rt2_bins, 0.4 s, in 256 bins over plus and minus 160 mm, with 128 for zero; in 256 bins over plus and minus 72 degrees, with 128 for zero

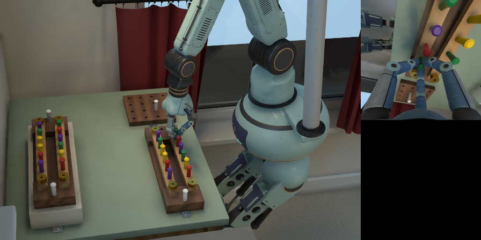R 300 107 80, 0 0 -100, 98 -18 0, 6, tips 0 -12 146, 10 6 146, -9 5 146. Base. Camera 659 1476 1155, -21 -78 -59, -97 22 5

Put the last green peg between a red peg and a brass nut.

0 128 128 130 128 128 128 240 128 116 133 143 136 136 114 136 136 128 128 128
